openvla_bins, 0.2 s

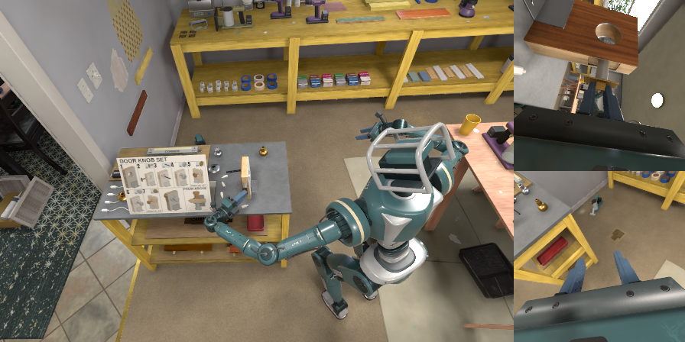R 550 -194 1513, -59 6 81, 60 -64 48, 50. L -60 111 1361, 68 -61 41, -6 -61 -79, 15. Base. Camera 1258, -6 -62 -78

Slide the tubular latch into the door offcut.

128 128 128 128 128 128 116 129 120 135 128 128 128 0 128 128 128
